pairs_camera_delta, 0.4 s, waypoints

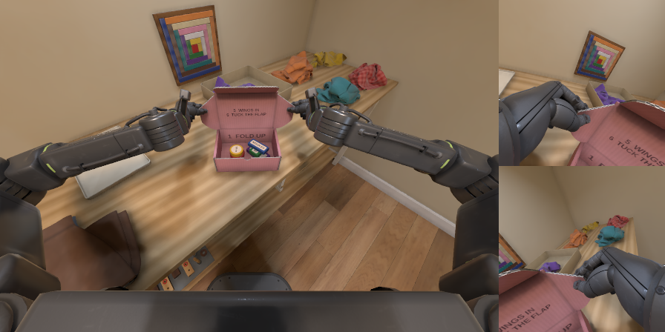R 132 -182 524, -64 -19 75, 68 -58 44, 0, tips 12 33 104, 21 42 105, 5 43 106, -9 36 47, -18 35 43. L -143 -174 517, 59 -23 77, 74 53 -41, 0, tips 12 -34 104, 20 -43 106, 5 -44 104, -8 -36 47, -18 -35 43. Base. Head 0 52. Camera 1279, 0 -61 -79

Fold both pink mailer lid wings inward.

R: position x=-14 y=+11 z=-9 rotation rx=-0.2 ry=+0.3 rz=+1.1 thumb thumb_x=+5 thumb_y=+29 thumb_z=-16 index index_x=-7 index_y=-16 index_z=-8 middle middle_x=-1 middle_y=-15 middle_z=-9 ring ring_x=+0 ring_y=-1 ring_z=+0 little little_x=+0 little_y=+0 little_z=+0 | L: position x=+15 y=+10 z=-7 rotation rx=-0.1 ry=-0.2 rz=-0.2 thumb thumb_x=+5 thumb_y=-29 thumb_z=-16 index index_x=-6 index_y=+21 index_z=-11 middle middle_x=+0 middle_y=+12 middle_z=-7 ring ring_x=+0 ring_y=+0 ring_z=+0 little little_x=+1 little_y=+1 little_z=+1 | base forward=+0 left=+0 turn_left=+0.0
